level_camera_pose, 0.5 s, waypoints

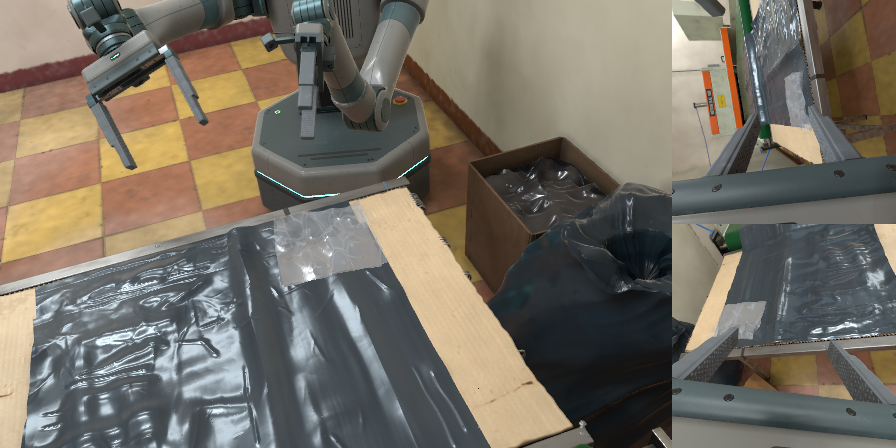R -330 534 890, 43 62 -66, -90 37 -23, 128. L -108 576 988, -6 34 -94, -8 94 34, 70. Camera 1327, -6 64 77, 100 10 0
R418634473543562434410537477128 L473644497494534406492594534070

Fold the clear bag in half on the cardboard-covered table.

R417634473 L473640502494534406492593535070
